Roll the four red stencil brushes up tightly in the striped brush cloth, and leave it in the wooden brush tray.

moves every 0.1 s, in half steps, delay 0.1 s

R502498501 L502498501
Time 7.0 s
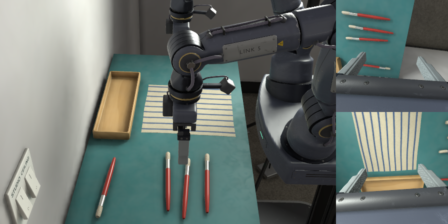C537 R511675551500600500499500400110e574591589 L510663437500600500499500400110e587592448

B498505495
B492517482
B485530467
B482538459
R505498494 B483535462
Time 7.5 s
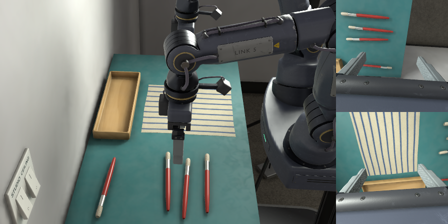C537 R518675549500600500490500400110e585591582 L509663435500600500490500400110e586592440

B488525473
hold
hold
hold
hold
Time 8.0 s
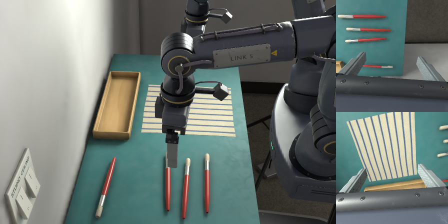C537 R522676548500600500485500401110e590591577 L506663435500600500485500401110e584592435

hold
hold
hold
hold
R506504510500484500460 L507510508500516500460
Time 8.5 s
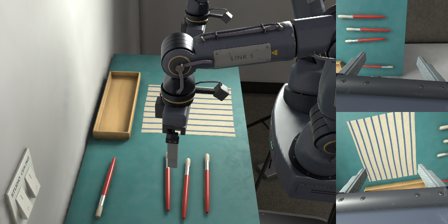C537 R522675547500600500486500401110e590591577 L507663434500600500486500401110e584592435

R510508519500470500460 L512524515500530500460
R514512530500464500460 L517534520500536500460
R515516535500462500500 L519540524500536500500
R518518539500462500460 L521548529500536500460
R519520542499464502460 L523552533499536502460
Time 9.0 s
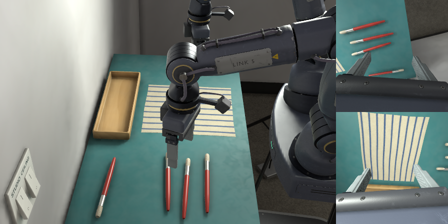C537 R525679555500600500517500402077e593591582 L510673439501600500456500410074e585592435

R521522547499464502460 L525556534499538502460
R522522548500464500460 L523554533500536500461
R521522547501464498468 L522554532502536501500
R521522547500462500500 L523554533502536501500
R521522545500462500500 L524554531500536500500
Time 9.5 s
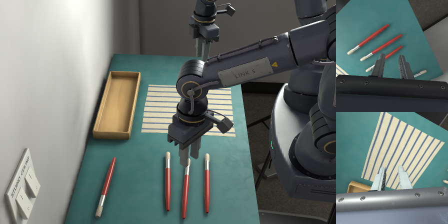C537 R530686567500600500550500413022e597592587 L516688448500600500428500430028e584592435

R521522547500464500500 L524554531500536500500
R521522547500464500500 L523554533500534500500
R522522548502462501500 L523556533500536500500
R522522548502462501500 L523554533500536500500
R519522546500464500500 L524552531500536500500
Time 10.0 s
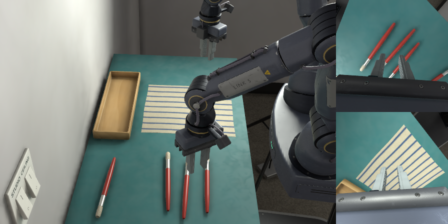C537 R535692580500600500576500435022e601592591 L522704457500600500409500458028e578594436

R520522544500464500500 L524546531500536500500
R521520542500462500500 L523542533502536501500
R518518539500462500500 L522534532502536501500
R515516535500464500500 L521526529500536500500
R515514533500464500500 L520518526500536500500
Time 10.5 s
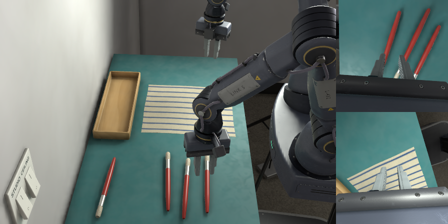C537 R540697591501600500594499465022e603593594 L528714465500600500400500491028e571596438

R515512528500464500500 L517512523500534500500
R512510524500462500500 L511506513500520500500
R509506521502464501500
R505502512502478501500
R504500502 L503498499500500500500
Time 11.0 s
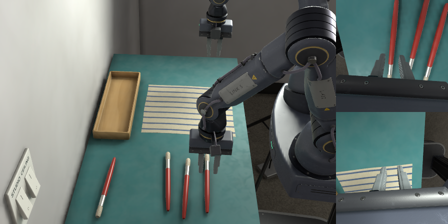C537 R542700597500600500600500494022e604593596 L530716468500600500400500506028e569596438

R503500499
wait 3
R503498499
L503498499
R503498499
R503498499
hold
hold
L501516498
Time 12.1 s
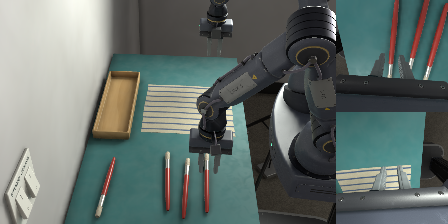C537 R543700597500600500600500494022e604593596 L530716468500600500400500507028e570596438

L502534496
L502542496
L501538498
L501530498501500503500
L503520499
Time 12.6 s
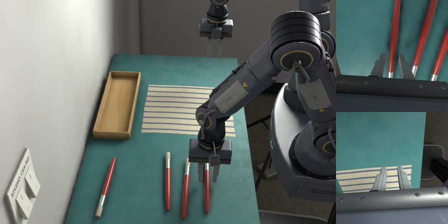C537 R542700597500600500600500494022e604593596 L530725468500600500400500507028e562600440

L502512501
hold
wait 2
L503498499500500500472
hold
hold
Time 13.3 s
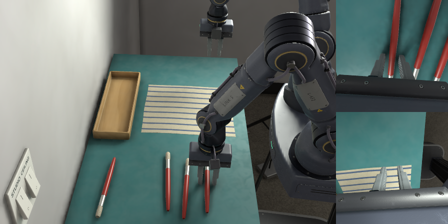C537 R543700597500600500600500494022e604593596 L530727468500600500400500507026e560601441

hold
hold
hold
L501486498
L502466501
L503448515
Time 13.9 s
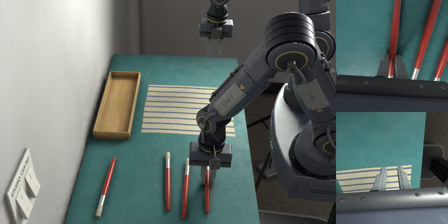C537 R542700597500600500600500494022e604593596 L530725468500600500400500507013e563599440

L508438540
L514448568
L520472592
L520492603
L522498609
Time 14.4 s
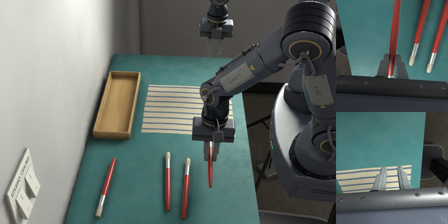C537 R543700597500600500600500494022e604593596 L533714484499600500400499506013e566596447

L523500607
L521500606
L521500606
L521500606
L523498607
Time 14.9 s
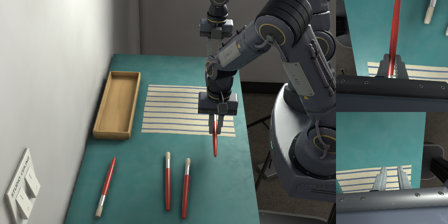C537 R543700597500600500600500494022e604593596 L539714513500600500400500506013e559599465

L523498607
L521498606
L521500606
L520510596
L518526582502498501500
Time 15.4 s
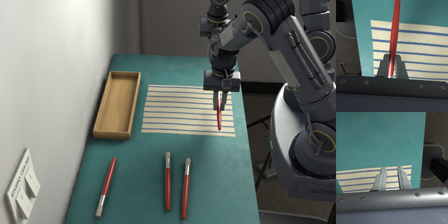C537 R543700597500600500600500494022e604593596 L544714542500600500400500506013e556604487

L511540556
L507548531
L502546510
L503534499
L502518496
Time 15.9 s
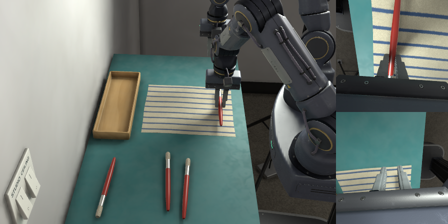C537 R543700597500600500600500494022e604593596 L546725553500600500400500506013e554612498

L502506496
hold
hold
L501500498500500500510
L501500498500500500505
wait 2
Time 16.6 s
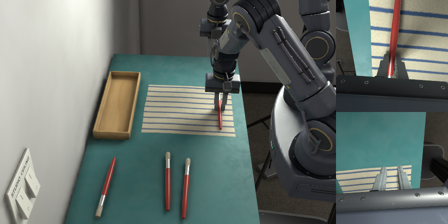C537 R543700597500600500600500494022e604593596 L546727553499600500400499506013e554612498

hold
hold
L502484496
L500458496
L491440479
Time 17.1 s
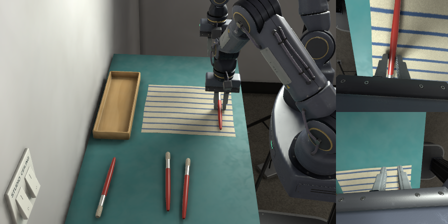C537 R543700597500600500600500494022e604593596 L546723552499600500400499506018e555610496

L478438452
L464454427
L456478411498498499500
L454494403
L451498400500498500500
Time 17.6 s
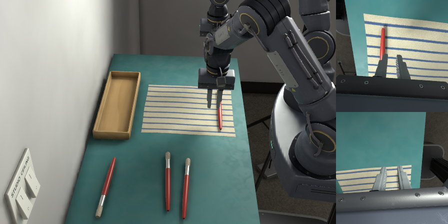C537 R543700597500600500600500494022e604593596 L536714533500600500400500505018e555603478

L452498402
L452498402500498500500
L451498400
L451498400500498500500
L452498402
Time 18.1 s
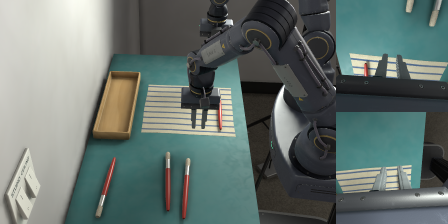C537 R543700597500600500600500494022e604593596 L523713507500600501400500503018e555601459

L453498405499498502500
L450498401499496502500
L452498402
L454500406
L460504418498498499500
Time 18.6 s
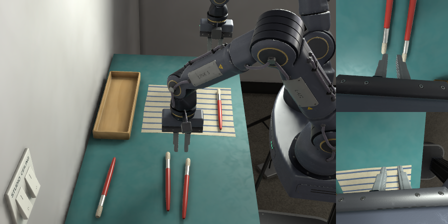C537 R543700597500600500600500494022e604593596 L509713482500600501400500501018e556603445

L466510428
L472514442500498500500
L482512461
L493506483
hold
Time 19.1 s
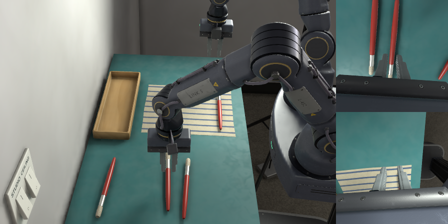C537 R543700597500600500600500494022e604593596 L503716469500600501400500500018e554606440

hold
hold
hold
L502516501499500502510
L502532501
L502538501500498500500
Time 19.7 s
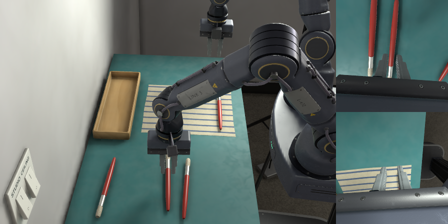C537 R543700597500600500600500494022e604593596 L503720469499600500400499500018e552607441

L503536499
L503530499
L500522500
hold
L503502499
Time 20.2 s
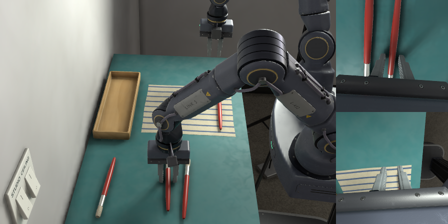C537 R543700597500600500600500494022e604593596 L503727469500600500400500499028e548610442

L503498499
hold
L500498500500500500472
hold
hold
hold
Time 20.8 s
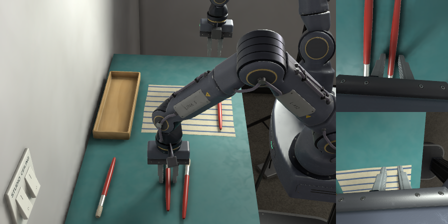C537 R543700597500600500600500494022e604593596 L503727469500600500400500499014e548610442

hold
hold
L503494499
L502476501
L505454507
L515440528
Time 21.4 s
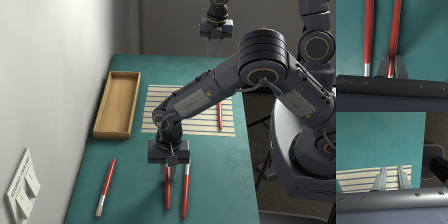C537 R543700597500600500600500494022e604593596 L503724469500600500400500499013e551608441

L526438554500502500500
L536460582
L544486598500502500500
L549498605
L547500604500502500500
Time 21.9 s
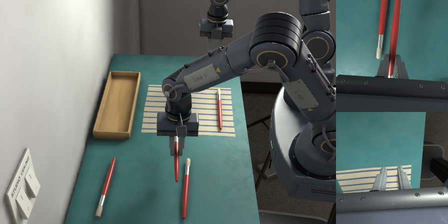C537 R543700597500600500600500494022e604593596 L511714488500600500400500500013e554603451

L547500604
L549500605501504498500
L547498604
L547498604502502501500
L545498603502502501500
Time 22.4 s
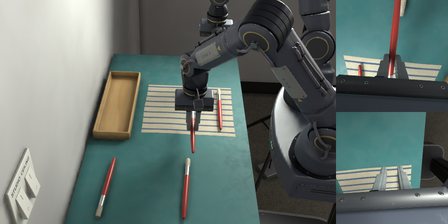C537 R543700597500600500600500494022e604593596 L523714517500600500400500503013e553603468

L547498604
L548500602500502500500
L546502601500504500500
L540514591
L533530571502502501500
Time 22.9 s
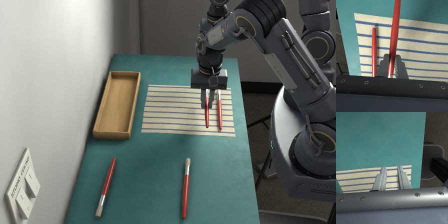C537 R543700597500600500600500494022e604593596 L536714544500600499400500505013e553607488

L522546543
L510550519
L504542505
L503528499
L501512498
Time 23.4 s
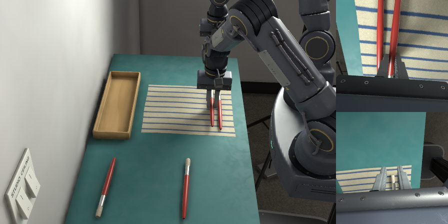C537 R543700597500600500600500494022e604593596 L539726553500600500400500506013e552614497

hold
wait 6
L502498496500500500510
L502500496500500500505
hold
L501498498
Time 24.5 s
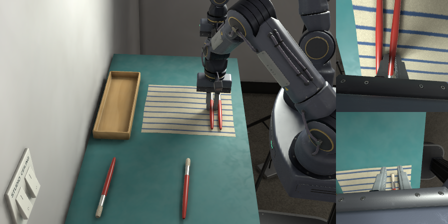C537 R543700597500600500600500494022e604593596 L539727553500600500400500506022e551614497

L501484498
L500458496
L496440478
L489438449
L483456421
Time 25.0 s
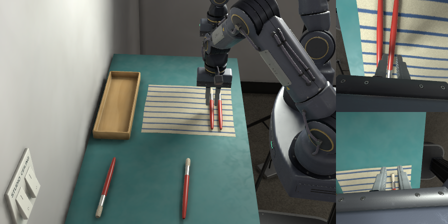C537 R543700597500600500600500494022e604593596 L539718550500600500400500506018e554608489

L476478404
L475494397
L474498394500502500500
L474498394
L474498394
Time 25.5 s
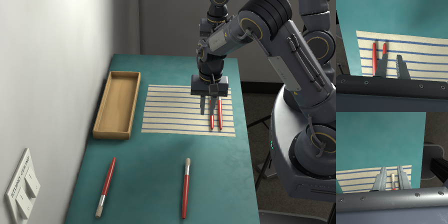C537 R543700597500600500600500494022e604593596 L532714524500600500400500507018e555601468

L473498393
L473498396
L473498393500502500500
L474498394
L474498394
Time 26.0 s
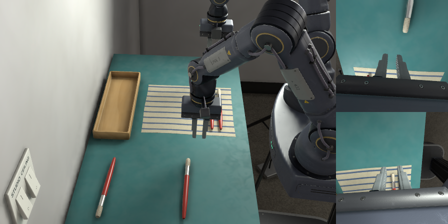C537 R543700597500600500600500494022e604593596 L524713496500600501400500508018e559599450

L474498394
L476500399
L478504409497502501500
L482510423
L485514438
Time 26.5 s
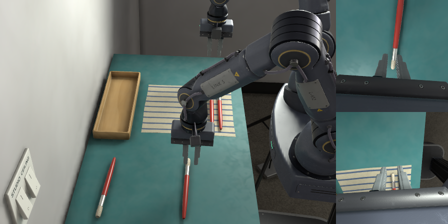C537 R543700597500600500600500494022e604593596 L517714470500600500400500509018e563600438

L491512457
L497506480
L500500496
hold
hold
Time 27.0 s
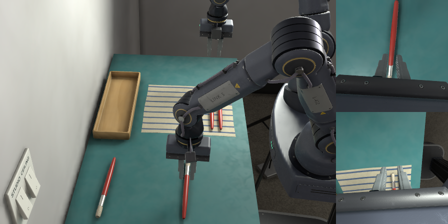C537 R543700597500600500600500494022e604593596 L515716462500600500400500509018e563601436

hold
hold
L502498501
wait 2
L502500501
hold
L503502499500500500510
L503516499
L503532499
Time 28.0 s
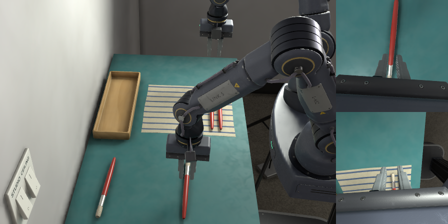C537 R543700597500600500600500494022e604593596 L515718463500600500400500509018e562601437

L501538498
L501536498
L503530499
L503522499
hold
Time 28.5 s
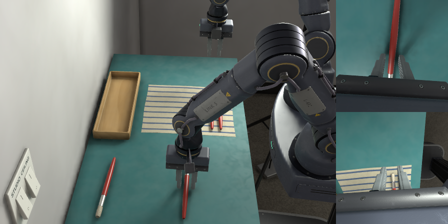C537 R543700597500600500600500494022e604593596 L515727463500600500400500509028e556605438

L502502501
hold
hold
L503498499500500500472
hold
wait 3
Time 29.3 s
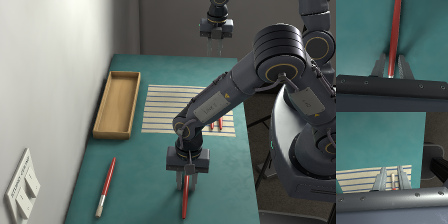C537 R543700597500600500600500494022e604593596 L515727463500600500400500509018e555605438

hold
L500496500
L502478501
L502458505
L506442523
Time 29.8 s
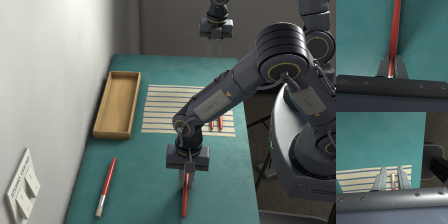C537 R543700597500600500600500494022e604593596 L515723463500600500400500509013e558603437

L510438546
L516460574
L519484593
L520496603
L522498604502498501500
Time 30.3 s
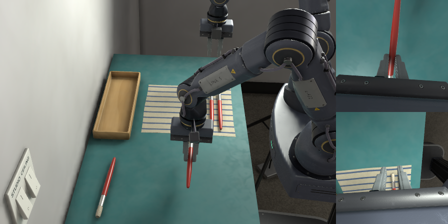C537 R543700597500600500600500494022e604593596 L519714483500600499400500509013e560600445

L522498604
L521498602
L520500603
L522500604501498498500
L521498606
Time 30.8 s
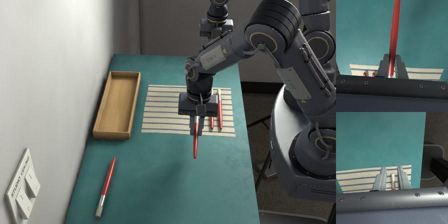C537 R543700597500600500600500494022e604593596 L525714511500600500400500507013e554602462

L521498602
L521498602
L520498603
L521500602
L520504596502498501500
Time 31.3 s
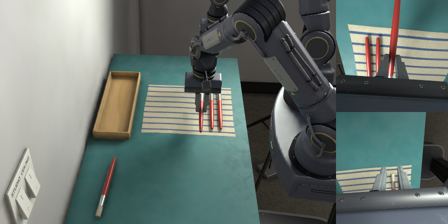C537 R543700597500600500600500494022e604593596 L530714539500600500400500507013e552607481

L516520581
L513538561
L508548536
L504544514
L502534501
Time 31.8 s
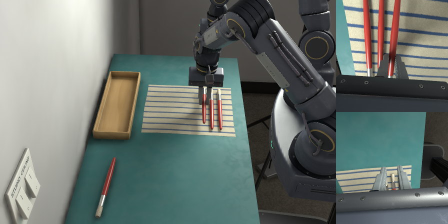C537 R543700597500600500600500494022e604593596 L533723554500600500400500506013e550615495

L502524496
L501512498
hold
L501500498500500500500
hold
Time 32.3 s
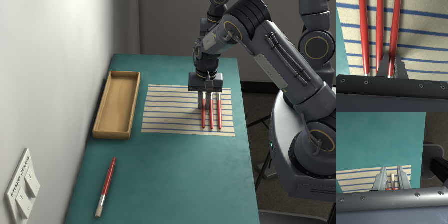C537 R543700597500600500600500494022e604593596 L533727554500600500400500506013e549616497

hold
hold
hold
hold
L502498496500500500510
L501498498500500500505
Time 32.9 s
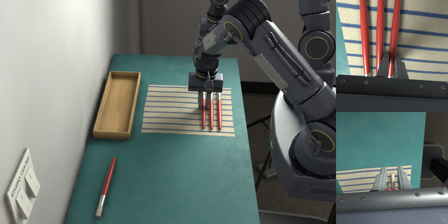C537 R543700597500600500600500494022e604593596 L533727553500600500400500506013e549616497

L501500498
hold
hold
hold
hold
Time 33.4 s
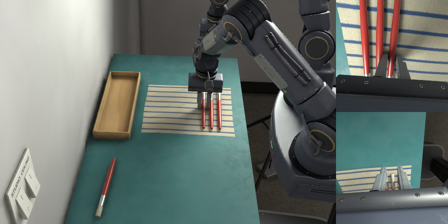C537 R543700597500600500600500494022e604593596 L533727553500600500400500506018e549616497

L501480498
L500456496
L488440480
L469440456
L449456433
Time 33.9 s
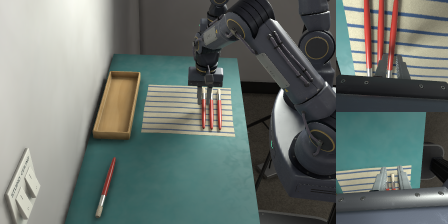C537 R543700597500600500600500494022e604593596 L531718551500600500400500506018e550611489

L440480421
L436494415500502500500
L435498414
L435498414
L433498413
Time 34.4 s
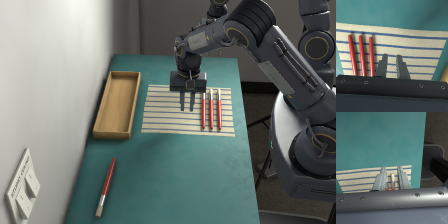C537 R543700597500600500600500494022e604593596 L514714530500600500400500507018e546610473

L433498413
L435498414499502502500
L435498416
L435498414
L435498414
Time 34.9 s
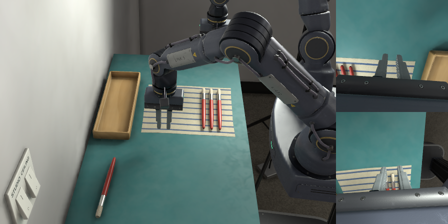C537 R543700597500600500600500494022e605593596 L495713507500600500400500508018e542612460

L435498416500502500500
L434498415
L435500416
L437500417
L437498417
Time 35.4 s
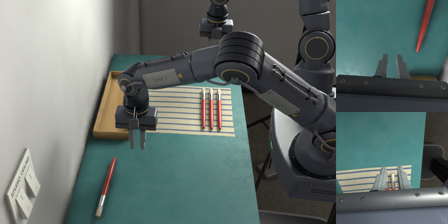C537 R543700597500600500600500494022e605593596 L477713484500600500400500509018e538619450

L438500420500502500500
L443504427
L454510437
L463514449499502502500
L477512470
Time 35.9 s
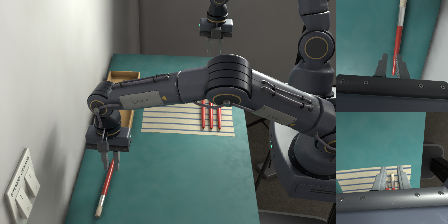C537 R543700597500600500600500494022e605593596 L462715465501600500400501510018e532629445

L492504489
hold
hold
L503500499500500500510
L503516499
